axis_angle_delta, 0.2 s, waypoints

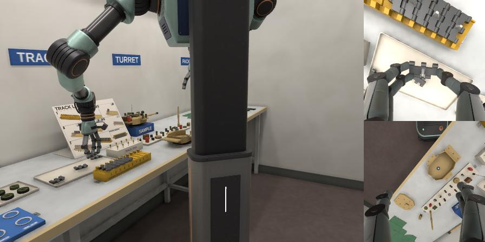R 608 -126 338, 0 0 -100, 0 100 0, 126, tips 0 -75 146, 12 74 147, -12 74 147. L 257 457 89, 0 -2 -100, -93 37 0, 46, tips 0 32 145, 12 -36 147, -12 -28 146. Base. Camera -902 309 441, 96 -22 -20, -23 -97 -3

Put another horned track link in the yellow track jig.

right position: 0.0 0.0 0.0; rotation: 0.73 -0.68 0.09 0.1
left position: 0.9 -7.0 0.0; rotation: -0.02 -0.03 -1.00 46.0; gripper: 3.2; thumb: 0.0 -1.0 -0.2; index: 0.0 1.4 -0.2; middle: 0.0 0.3 -0.1
base: 0.0 0.0 0.0
